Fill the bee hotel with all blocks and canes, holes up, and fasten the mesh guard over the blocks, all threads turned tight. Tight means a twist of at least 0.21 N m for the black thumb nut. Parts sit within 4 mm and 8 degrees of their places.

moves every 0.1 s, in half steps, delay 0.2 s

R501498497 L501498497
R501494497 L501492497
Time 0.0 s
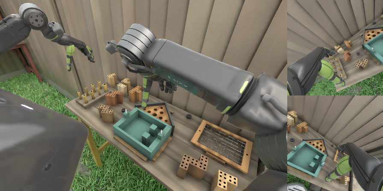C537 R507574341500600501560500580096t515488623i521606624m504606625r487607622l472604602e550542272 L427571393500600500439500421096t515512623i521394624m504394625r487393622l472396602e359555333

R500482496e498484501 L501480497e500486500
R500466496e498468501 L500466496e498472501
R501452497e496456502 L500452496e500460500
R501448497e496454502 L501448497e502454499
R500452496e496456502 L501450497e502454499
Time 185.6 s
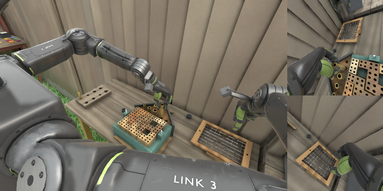C537 R585603341500600500545500589024t515520624i515574626m506544574r490540566l478539559e541540253 L520616376500600500401500486011t515468624i524444626m506441625r490457556l478458550e427548402

hold
hold
L496498501
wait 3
L496498498502500499500
L498502494503500498500
L498506494504500495500
L496508495
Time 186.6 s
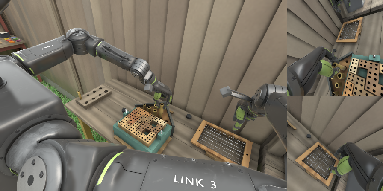C537 R585603342500600500545500589024t515520624i515574626m506544574r490540566l478539559e542540253 L520616375501600501401501486011t515468624i524444626m506441625r490457556l478458550e427548402

L496508498
L497510500
L497510500
L497508500
L497508500
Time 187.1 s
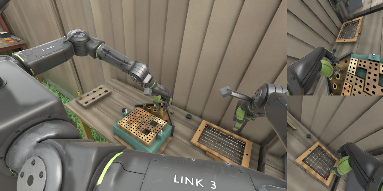C537 R585603342500600500545500589024t515520624i515574626m506544574r490540566l478539559e542540253 L520620375502600502401502486011t515468624i524444626m506441625r490457556l478458550e427550402

L497510500
L497510500
L497508500
L497508500
L497508500
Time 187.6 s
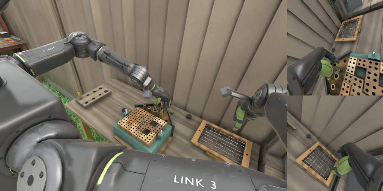C537 R585603342500600500545500589024t515520624i515574626m506544574r490540566l478539559e542540253 L520623375502600502401502486011t515468624i524444626m506441625r490457556l478458550e427552402

L497508500e506500495
L496508501
L496508501
L497510500
L497510500
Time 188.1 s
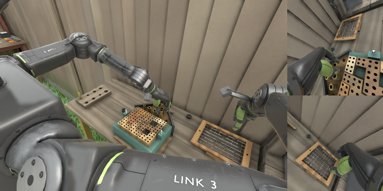C537 R585603342500600500545500589024t515520624i515574626m506544574r490540566l478539559e542540253 L520626375502600502401502486011t515468624i524444626m506441625r490457556l478458550e428553402

L496510498
L496508498
L497508500
L497508500
L497508500
